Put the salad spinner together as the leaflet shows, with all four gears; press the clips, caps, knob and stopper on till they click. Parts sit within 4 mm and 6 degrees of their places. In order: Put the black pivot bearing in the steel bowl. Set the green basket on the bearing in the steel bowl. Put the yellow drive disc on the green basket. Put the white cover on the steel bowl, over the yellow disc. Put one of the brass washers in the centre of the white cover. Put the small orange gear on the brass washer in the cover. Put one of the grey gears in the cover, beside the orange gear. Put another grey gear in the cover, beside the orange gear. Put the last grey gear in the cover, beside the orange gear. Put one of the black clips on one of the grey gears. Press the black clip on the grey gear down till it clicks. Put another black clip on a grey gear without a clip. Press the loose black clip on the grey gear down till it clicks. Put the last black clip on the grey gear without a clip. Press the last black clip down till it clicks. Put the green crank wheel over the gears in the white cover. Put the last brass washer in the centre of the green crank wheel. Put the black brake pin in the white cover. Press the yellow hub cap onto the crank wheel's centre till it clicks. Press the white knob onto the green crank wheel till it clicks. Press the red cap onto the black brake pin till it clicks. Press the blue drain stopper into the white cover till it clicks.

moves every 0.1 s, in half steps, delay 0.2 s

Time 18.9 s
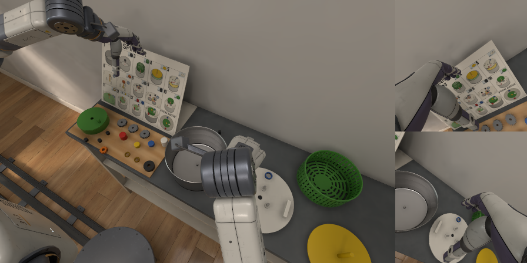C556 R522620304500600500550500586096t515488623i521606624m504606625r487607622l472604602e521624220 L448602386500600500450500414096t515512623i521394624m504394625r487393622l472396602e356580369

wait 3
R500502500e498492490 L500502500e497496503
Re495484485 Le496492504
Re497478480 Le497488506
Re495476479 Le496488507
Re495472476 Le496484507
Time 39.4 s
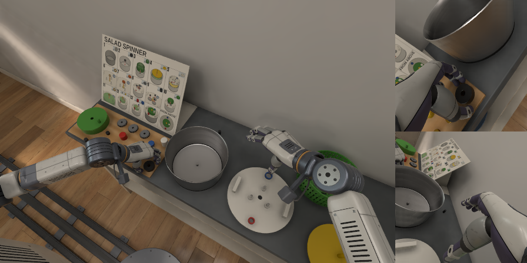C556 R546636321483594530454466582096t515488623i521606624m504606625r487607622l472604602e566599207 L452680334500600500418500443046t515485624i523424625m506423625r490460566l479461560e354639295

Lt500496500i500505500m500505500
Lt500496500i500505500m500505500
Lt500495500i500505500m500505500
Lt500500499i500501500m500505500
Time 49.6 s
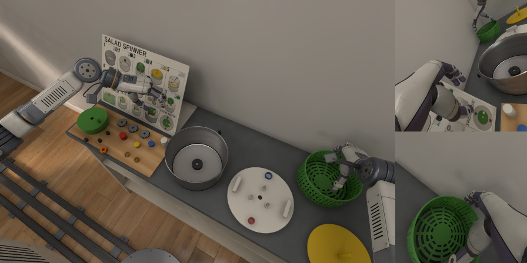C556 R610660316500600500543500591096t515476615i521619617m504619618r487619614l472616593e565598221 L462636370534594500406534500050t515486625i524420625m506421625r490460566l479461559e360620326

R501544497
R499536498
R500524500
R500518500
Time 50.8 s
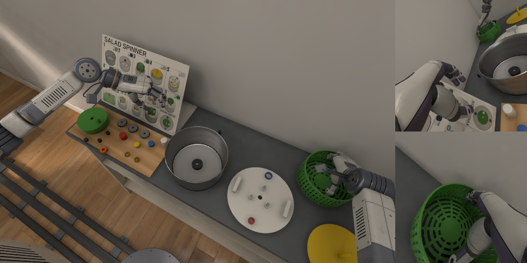C556 R610672316500600500543500590096t514472614i521624612m504624613r487626609l471619591e563602224 L462636370534594500406534500050t515486625i524420625m506421625r490460566l479461559e360620326

Rt503487489m500507496r500504496l498506492
Rt504485488m501508496r500504496l498506492
Rt505483486m501508495r500505496l497507490
Rt506481484m501509495
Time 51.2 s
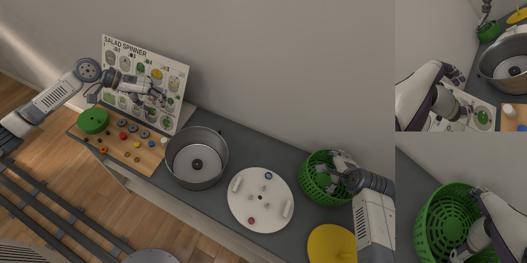C556 R610673316500600500543500590096t512474613i521630607m504626610r488628606l470622587e563602224 L462636370534594500406534500050t515486625i524420625m506421625r490460566l479461559e360620326

Rt507479482m501509494r500505497
Rt508477481m501510494r500506496l497507491
Rt506477480m500511493l500501500
Rt505476478i500501500m500513492r498509494
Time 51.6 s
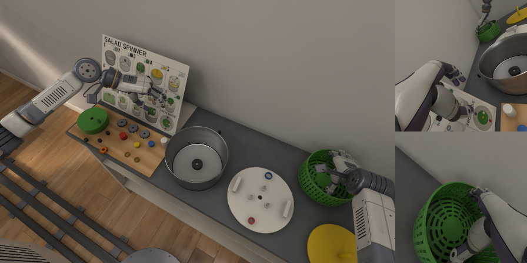C556 R610673316500600500543500590096t514473612i521629607m505626611r489627606l468628579e563602224 L462636370534594500406534500050t515486625i524420625m506421625r490460566l479461559e360620326

Rt505475477r498510494l501498504
R500498500t505474475m499515490r497511493l501498504
R500488500t505473474i500502499m499516490r497512492
R500476500t504472472m498517489r496513491
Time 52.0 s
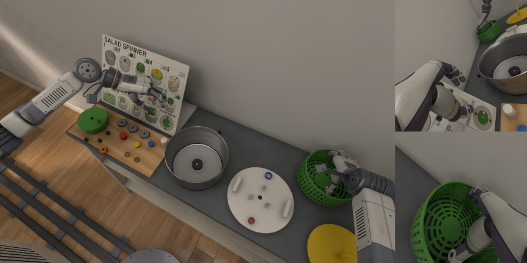C556 R610672316500600500543500590096t516472612i521628608m505625611r490626607l469627581e563602224 L462636370534594500406534500050t515486625i524420625m506421625r490460566l479461559e360620326

R480460502m498518488r496514490
R451450508t505472471i500503498m498519488r495515490
R424444512t506472470m498520486r495515489
R409444514t507471470m498520486r495516488
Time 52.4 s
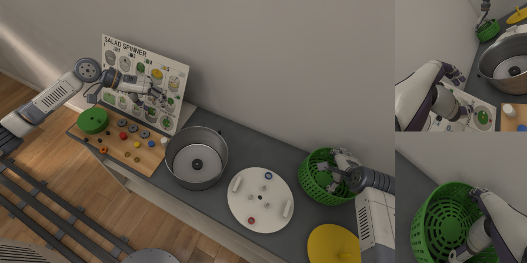C556 R608667316500600500543500590096t514472612i521628608m505625611r489626607l469625583e565599220 L462636370534594500406534500050t515486625i524420625m506421625r490460566l479461559e360620326

R401444516i500503497m498521485r495516487
R399446517t508471469i501504497m498521484r495517487
R400446519t509471469m498522484r495517486e505484501
R400446519m499522483r495518485
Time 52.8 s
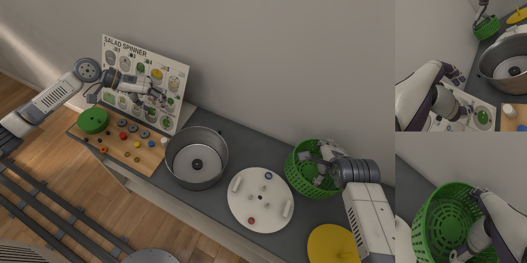C556 R589656319501600500543499590096t513473613i520629607m504626611r488627607l469625583e567596215 L462636370534594500406534500050t515486625i524420625m506421625r490460566l479461559e360620326

R399448517t510470468m499522483r494518485
R397452518m499522482r494518484
R395454519t511469467m499522482
R393460518m499523482r494518484
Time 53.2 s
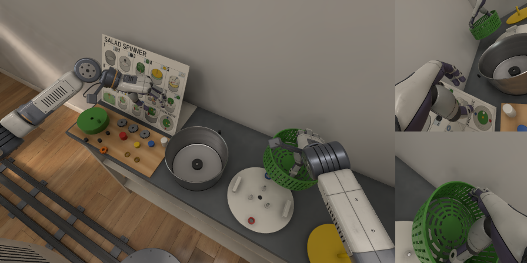C556 R569645323500600500543499590096t513474613i521630607m504628610r488628606l469625583e567595218 L462636370534594500406534500050t515486625i524420625m506421625r490460566l479461559e360620326

R391466519t512469467m499522482r494518484
R391470519t512468466r494518483e487502554
R389476520i501501499m499522481r493518483
R388484519r493519483 L500500500
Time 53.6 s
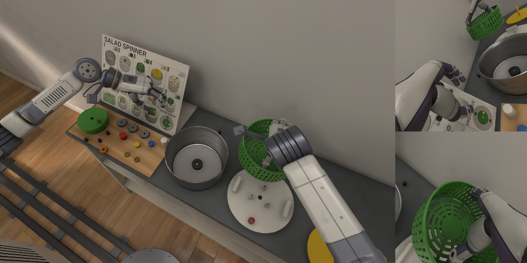C556 R548638326500600500543499590096t514475614i521631606m504629610r488629606l469625583e565596227 L462636370534594500406534500050t515486625i524420625m506421625r490460566l479461559e360620326

R387488520t511468465m499522481r493519483
R387488520t512468465m500522481
R387488520i500499501e460508579
R387490520i499498501r493519482
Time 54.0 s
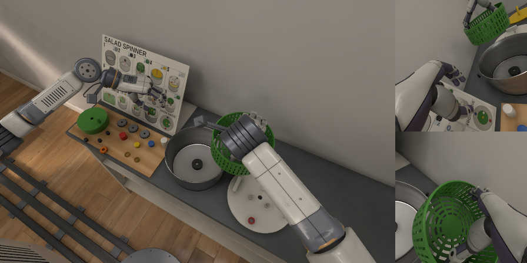C556 R525634330500600500543500590096t515476615i522632605m503630609r488630605l469625583e559599241 L462636370534594500406534500050t515486625i524420625m506421625r490460566l479461559e360620326

R394504517
R405522516i500499501
R436552509r492519482
R470578504t511467464e477534504
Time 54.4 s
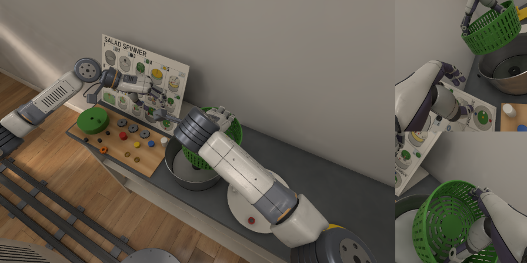C556 R503634334500600500543500590096t515476615i521630606m503630609r488630605l469625583e550602255 L462636370534594500406534500050t515486625i524420625m506421625r490460566l479461559e360620326

R496594500e489534485
R502590499m501522482
R502578499r492519482
R499562498m501521482
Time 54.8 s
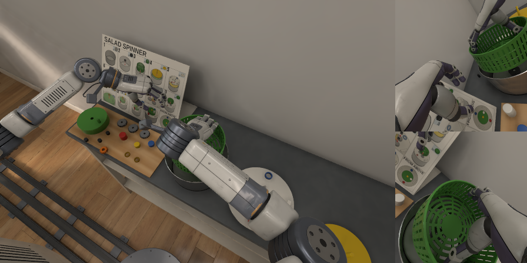C556 R497649335500600500543500590096t515476615i521630607m503630609r488630605l469625583e546609254 L462636370534594500406534500050t515486625i524420625m506421625r490460566l479461559e360620326

R500538500r492519482
R500516500t513466465
hold
hold
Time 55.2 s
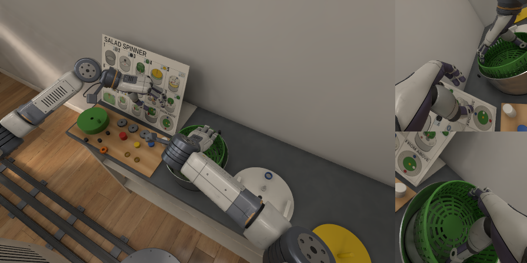C556 R497661335500600500543500590096t513477615i521630607m503631608r488631604l469625583e545613252 L462636370534594500406534500050t515486625i524420625m506421625r490460566l479461559e360620326

Rm502520483r491519482
Rt512466464
hold
R500496500m502519483
hold
R500498500
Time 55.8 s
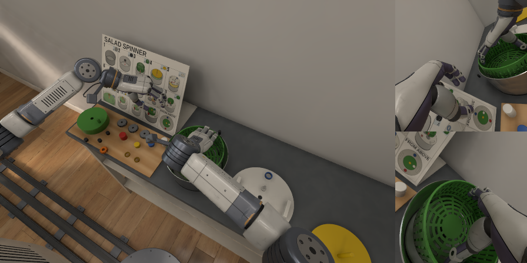C556 R497661335500600500543500590096t514477615i521630607m503631608r488631604l469625583e545613252 L462636370534594500406534500050t515486625i524420625m506421625r490460566l479461559e360620326

hold
hold
R497512499496500498500
R495526496493500495500m503519484r490519482
R494536494493500495500
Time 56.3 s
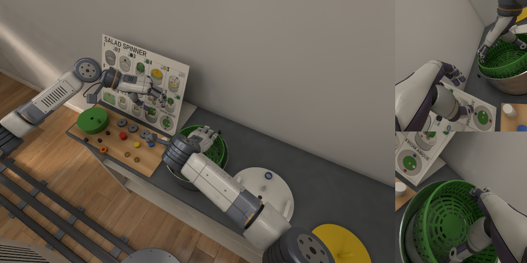C556 R497660335500600500543500590096t514477615i521630607m503631608r488631604l469625583e544613252 L462636370534594500406534500050t515486625i524420625m506421625r490460566l479461559e360620326

R495536496495500496500
R496530498498500497500e493504504
R499520498
R500512500t511466464
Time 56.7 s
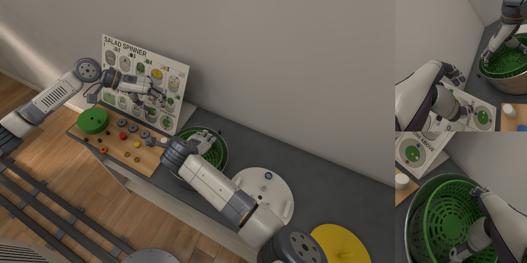C556 R496667334503600495543503590096t514477615i521630607m504631608r488631605l469625583e542615253 L462636370534594500406534500050t515486625i524420625m506421625r490460566l479461559e360620326

R501512497
hold
Rr489519482
R502512499m503518485
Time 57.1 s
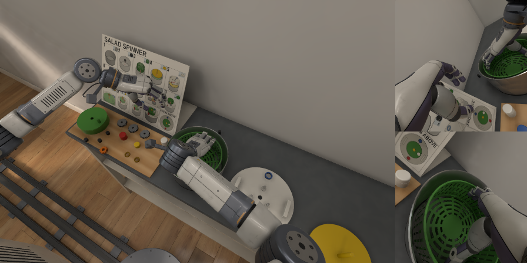C556 R496669334504600496543502590096t513477615i521630607m504631608r488631605l469625583e542615253 L462636370534594500406534500050t515486625i524420625m506421625r490460566l479461559e360620326

hold
Rt512467465
R502508496
R502502496
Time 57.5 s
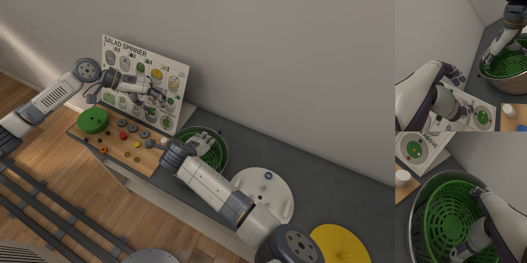C556 R496669334504600496543502590096t513476614i521630607m504630608r488631605l469625583e542615253 L462636370534594500406534500050t515486625i524420625m506421625r490460566l479461559e360620326

R502496499
R502490499
R500486500m504518485r488519481
hold
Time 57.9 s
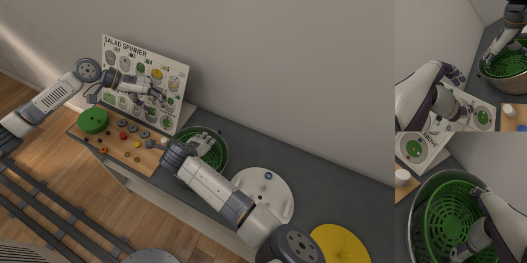C556 R496668334504600495543503590096t513476614i521630607m504630608r488631605l469625583e542615253 L462636370534594500406534500050t515486625i524420625m506421625r490460566l479461559e360620326

hold
hold
R500506500
R498512501
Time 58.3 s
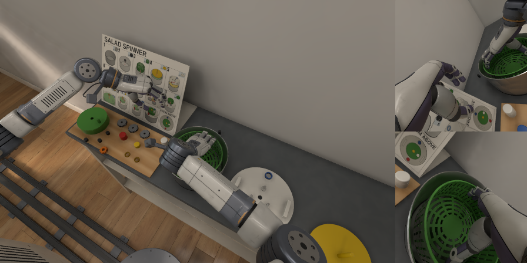C556 R496667334504600495543502590096t513476614i521630607m504630608r488631605l469625583e542615253 L462636370534594500406534500050t515486625i524420625m506421625r490460566l479461559e360620326

R498516501t512466465
R498514501m504518486
hold
hold
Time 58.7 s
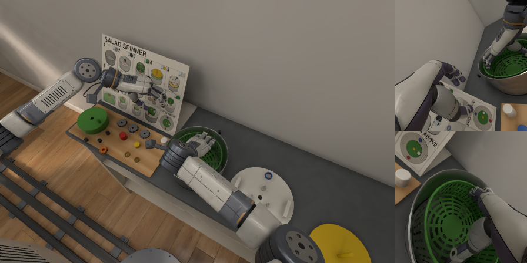C556 R496670334504600495543503590096t513477615i521630607m504630608r488631605l469625583e541616253 L462636370534594500406534500050t515486625i524420625m506421625r490460566l479461559e360620326

Rr487519481
hold
Rm505518486
Rr487519480
Rm505517486
R502502499
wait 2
R500502500
Rt511466465
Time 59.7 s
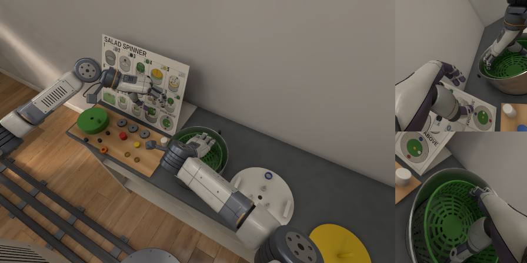C556 R496670334504600496543502590096t513477615i521630607m504630608r488631605l469625583e541616253 L462636370534594500406534500050t515486625i524420625m506421625r490460566l479461559e360620326

hold
Rt502488492i499499501m500499500r499500500
Rt502492496i497494506m500487505r499494504l500499502
Rt499500502i496485512m500444502r500459510l502480517
Rt501508507i495480514m502423478r501422489l506438518
Rt496514508i497482510m503436462r502424460l509419491
Rt502511506i498489505m502471468r501457457l507440459
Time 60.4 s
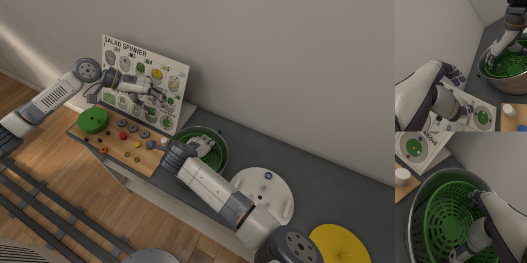C556 R496670334504600496543502590096t513477617i517617619m504573609r488583613l472598603e541616253 L462636370534594500406534500050t515486625i524420625m506421625r490460566l479461559e360620326

Rt503506503m501493486r501488472l504476463
Rt503502501m500498494l501497484
Rr501500496l500500495
R500498500r501500498l500501497
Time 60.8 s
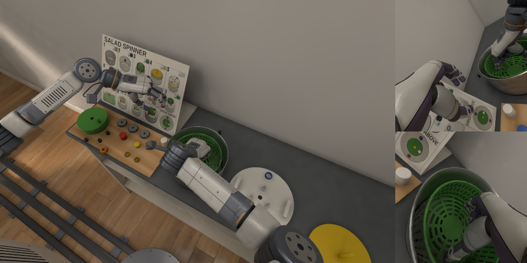C556 R496670334504600495543502590071t515488623i515603625m506544576r489540568l479538564e541616253 L462636370534594500406534500050t515486625i524420625m506421625r490460566l479461559e360620326

R500484500l500501497
R500468500l501500498
R503448498
R511438491e522472501
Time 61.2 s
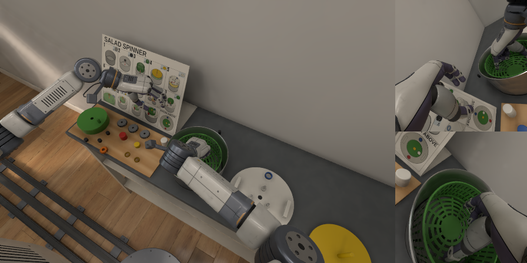C556 R496667334504600496543502590070t515488623i515603625m506543574r490540566l479539560e542615253 L462636370534594500406534500050t515486625i524420625m506421625r490460566l479461559e360620326

R538438473500502500500e541468479
R566446455501504502500e557468451
R586454441501504502500e565470425
R592462435501504502500e564468414
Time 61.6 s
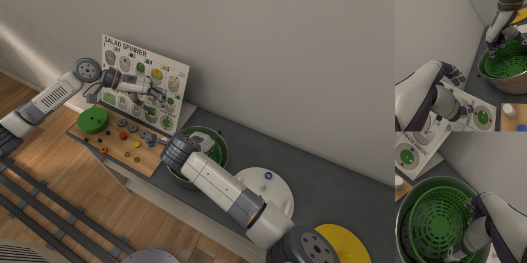C556 R503655329504600496544502590071t515488623i515603625m506543574r490540566l479539560e549609249 L462636370535594500406535500050t515486625i524420625m506421625r490460566l479461559e360620326

R593468432500504500500e560466408
R593474432500506500500e554464402
R594480434e546462397
R595488433501504502500e537460393
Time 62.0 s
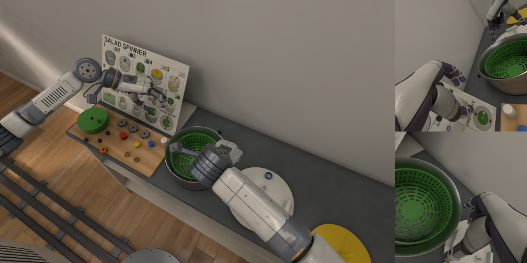C556 R522648316503600497547501588071t515488623i515603625m506543574r490540566l479539560e561603230 L462636370535594500406535500050t515486625i524420625m506421625r490460566l479461559e360620326

R595494433501504502500e530458392
R596500430501506502500e522456390
R597506432e513454395
R597508432500504500500
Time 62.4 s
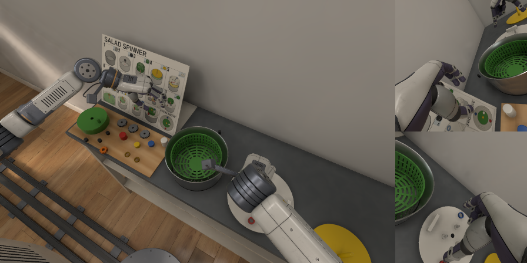C556 R541647302502600498549501587071t515488623i515603624m506543574r490540566l479539560e568594208 L462636370535594500406535500050t515486625i524420625m506421625r490460566l479461559e360620326

R597510432500504500500
R596512430501506502500
R594512431
R595512433501504502500
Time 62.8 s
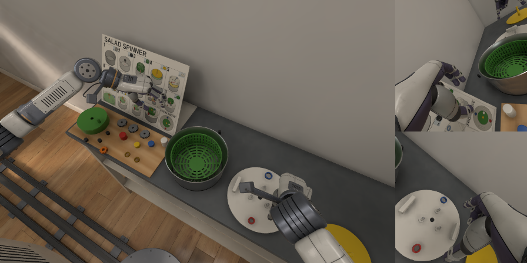C556 R560649288501600498552501585071t515488623i515603624m506543574r490540566l479539560e568585189 L462636370535594500406535500050t515486625i524420625m506421625r490460566l479461559e360620326

R597510432502504499500
R597512432502506499500
R595512433501506502500
R595512433501504502500
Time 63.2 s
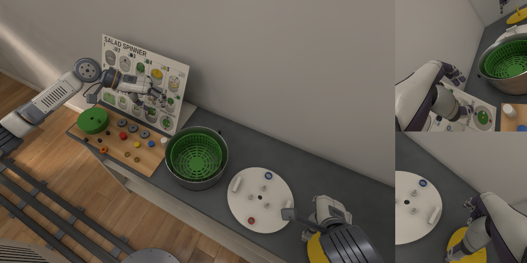C556 R580651275501600499555500584071t515488623i515604624m506543574r490540566l479539560e565576176 L462636370535594500406535500050t515486625i524420625m506421625r490460566l479461559e360620326

R595512433503504501500
R592516435502504499500
R565528453500504500500
R533538476
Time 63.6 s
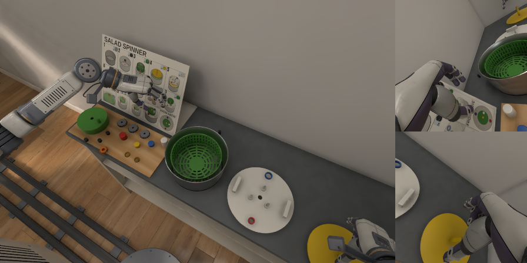C556 R599654261500600500557500582071t515488623i515604624m506543574r490540566l479539560e563571169 L462636370534594500406534500050t515486625i524420625m506421625r490460566l479461559e360620326

R508532493
R502516499
R500502500
hold
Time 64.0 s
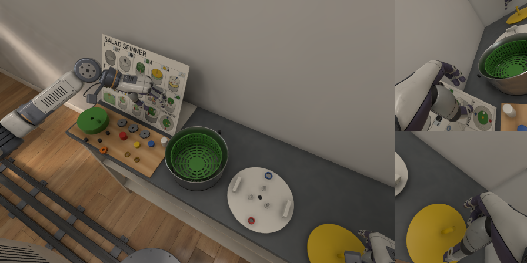C556 R603660258500600500558500582071t515488623i515604624m506543574r490540566l479539560e563572170 L462636370534594500406534500050t515486625i524420625m506421625r490460566l479461559e360620326

hold
hold
R503522498t500510501i500495501
R506542494
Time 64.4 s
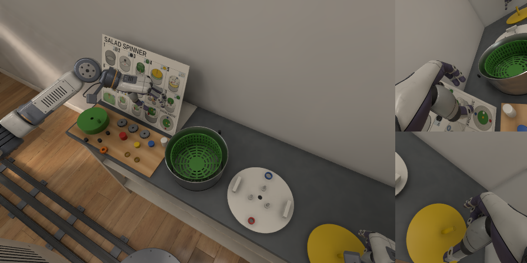C556 R603660258500600500558500582071t515488623i515604624m506543574r490540566l479539560e563572170 L462636370534594500406534500050t515486625i524420625m506421625r490460566l479461559e360620326

R503546494t500509501i500495500
R502534496t500507500i500500499
R499518498t500507500
Rt500506500i500504498
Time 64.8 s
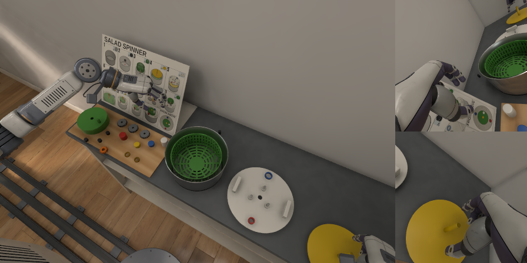C556 R604667257500600500558500582054t515499624i515593627m506543574r490540566l479539560e564575172 L462636370534594500406534500050t515486625i524420625m506421625r490460566l479461559e360620326

R500500500t500507500i500504498
Rt500506500i500504498
Rt500506501i500509498
Rt500505501
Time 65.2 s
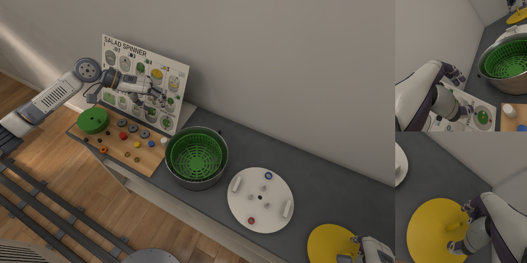C556 R604668257500600500558500582045t515508624i515593627m506543574r490540566l479539560e564575173 L462636370534594500406534500050t515486625i524420625m506421625r490460566l479461559e360620326

Rt500504500
hold
Rt500502500
Rt500502500
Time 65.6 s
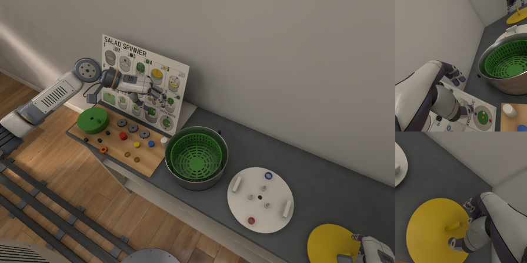C556 R604668257500600500558500582043t515514625i515601625m506543574r490540566l479539560e564575173 L462636370534594500406534500050t515486625i524420625m506421625r490460566l479461559e360620326

Rt500502500
hold
Rt500502500
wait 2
Rt500501500
hold
Rt500501500
Rt500499500i500498501
Rt500504499i500493501m500500498r500500498l500501499
Rt500501500i500497500m501500500r499500500l500501500
Ri500497499m500500501
Rt500501500i500498499m500500501r500500501
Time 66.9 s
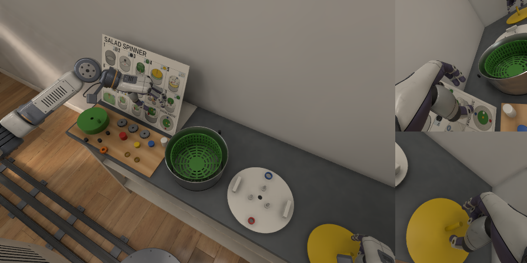C556 R604668257500600500558500582036t515519624i515595626m506543573r490540565l479539559e564575173 L462636370534594500406534500050t515486625i524420625m506421625r490460566l479461559e360620326

Rt500501500i500496500l500499500
Ri500494500
Rt500501500i500494500
Ri500495500
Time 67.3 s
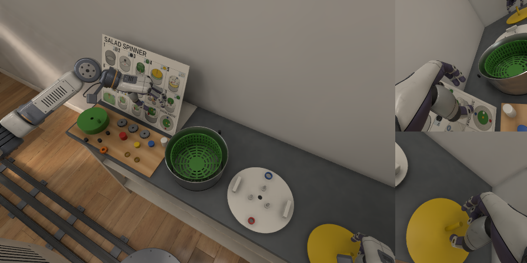C556 R604668257500600500558500582033t515519624i515591625m506543574r490540566l479539560e564575173 L462636370534594500406534500050t515486625i524420625m506421625r490460566l479461559e360620326

Rt500501500i500495500
Rt500496500i500495500
Rt500496500i500495500
Ri500495500
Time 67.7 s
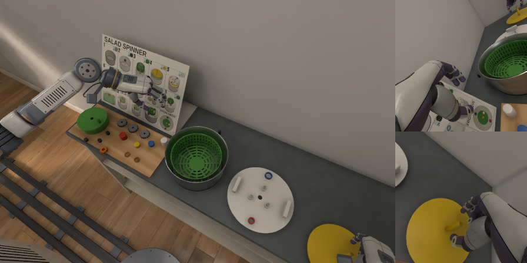C556 R604668257500600500558500582030t515519624i515584625m506543574r490540566l479539560e564575173 L462636370534594500406534500050t515486625i524420625m506421625r490460566l479461559e360620326

Ri500495500
Ri500495500
Ri500495500
Ri500495500
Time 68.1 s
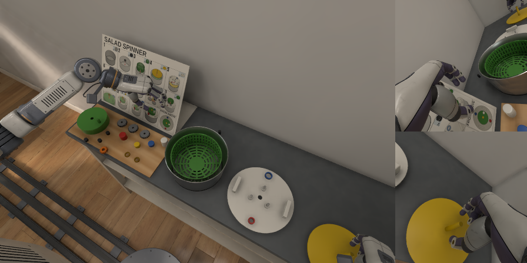C556 R604668257500600500558500582030t515516624i515578625m506543574r490540566l479539560e564575173 L462636370534594500406534500050t515486625i524420625m506421625r490460566l479461559e360620326

Ri500495500
Ri500495500
Ri500495500
Ri499495500
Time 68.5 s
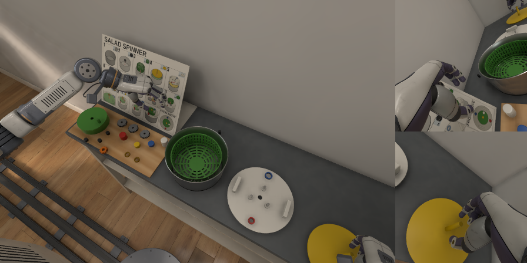C556 R604668257500600500558500582027t515516624i516572625m506543574r490540566l479539560e564575173 L462636370534594500406534500050t515486625i524420625m506421625r490460566l479461559e360620326

Ri499495500
Ri500495500
Ri500494500
Ri501494500
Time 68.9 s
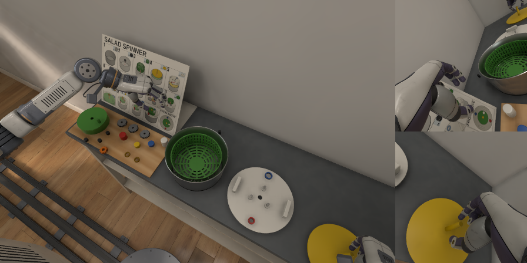C556 R604668257500600500558500582024t515516624i515566626m506543574r490540566l479539560e564575173 L462636370534594500406534500050t515486625i524420625m506421625r490460566l479461559e360620326

Rt500506500i500500499
Rt500509500i500506500
hold
hold
